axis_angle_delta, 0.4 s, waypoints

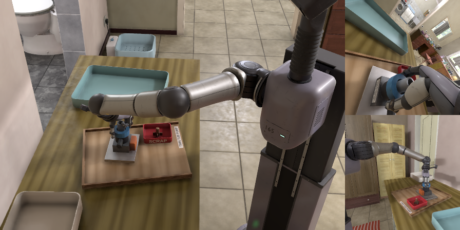R 316 -505 101, 1 0 -100, -100 -10 -1, 65, tips 13 1 105, 20 78 105, 6 78 106, -9 34 55. Base. Camera 1028 412 1070, -58 -54 -62, -69 73 1

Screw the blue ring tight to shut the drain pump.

position: 0.0 0.0 0.1; rotation: -0.01 0.02 1.00 40.1; gripper: 6.5; thumb: 0.0 -0.1 0.0; index: 0.0 0.1 0.0; middle: 0.0 0.0 0.0; ring: 0.0 0.0 0.0
base: 0.0 0.0 0.0
